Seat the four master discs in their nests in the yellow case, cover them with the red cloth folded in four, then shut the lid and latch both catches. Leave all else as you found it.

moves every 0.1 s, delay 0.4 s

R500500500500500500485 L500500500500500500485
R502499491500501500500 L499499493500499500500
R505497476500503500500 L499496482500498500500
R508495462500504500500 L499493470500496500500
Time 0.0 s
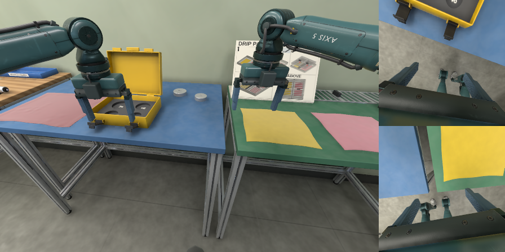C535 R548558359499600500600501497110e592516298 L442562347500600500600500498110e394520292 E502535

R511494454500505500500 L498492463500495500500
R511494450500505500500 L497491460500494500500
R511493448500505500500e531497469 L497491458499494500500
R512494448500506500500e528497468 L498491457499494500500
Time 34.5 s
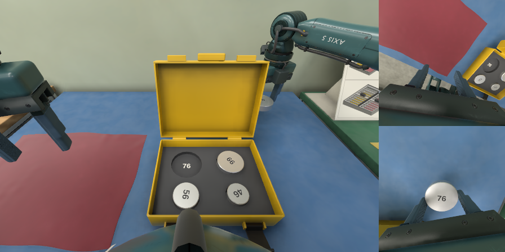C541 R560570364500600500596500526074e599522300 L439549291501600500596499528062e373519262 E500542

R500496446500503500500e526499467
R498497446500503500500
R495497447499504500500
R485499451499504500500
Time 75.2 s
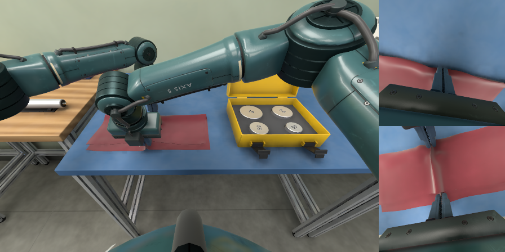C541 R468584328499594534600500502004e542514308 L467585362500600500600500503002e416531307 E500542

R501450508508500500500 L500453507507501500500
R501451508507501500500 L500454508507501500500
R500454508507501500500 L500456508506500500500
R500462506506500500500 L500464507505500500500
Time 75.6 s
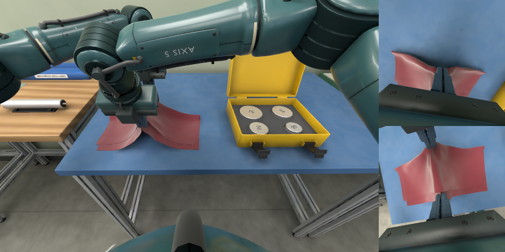C541 R468567330499593537600500502002e544506305 L467568363500600503600500503002e418523306 E500542

R500472504505500500500 L500474505504500501500
R500485503 L500486503
R500495501 L500495502501500500500
L500500501
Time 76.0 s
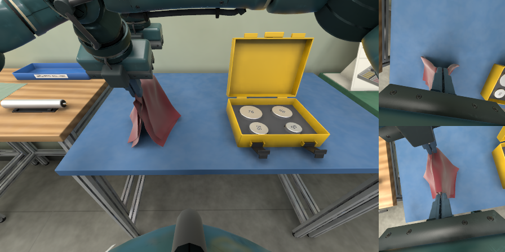C541 R468545333499588547600501501002e544497300 L467547366500599513600499502002e420514305 E500542

hold
hold
hold
hold
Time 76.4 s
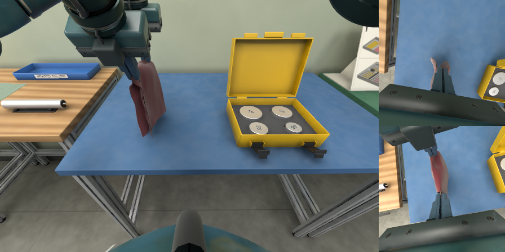C541 R468537334499586551600501501002e544494298 L467540368500599516600500502002e423510304 E500542

R499501500
hold
hold
hold
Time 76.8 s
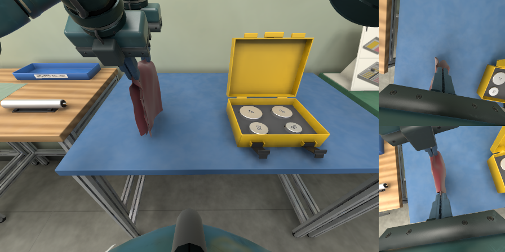C541 R468537334499586551600501501002e544494298 L467540368500599516600500502002e423510304 E500542

hold
hold
hold
hold
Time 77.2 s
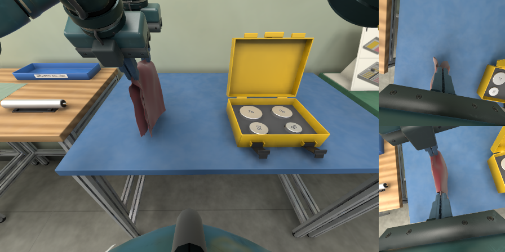C541 R468538334499586551600501501002e544494298 L467540368500599516600500502002e423510304 E500542

hold
hold
B500498500
B500493500
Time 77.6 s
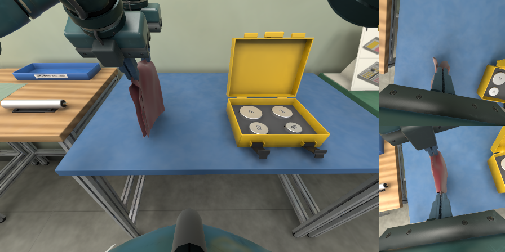C541 R468538334499586551600501501002e544494298 L467540368500599516600500502002e423510304 E500542

B500489500
B500485500
B500481501
B500477501
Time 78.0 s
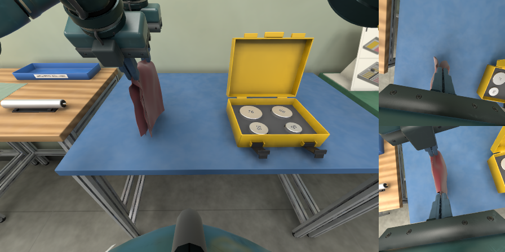C541 R468538334499586551600501501002e544494298 L467540368500599516600500502002e423510304 E500542

B500474500
B500471500
B499469501
B499467501
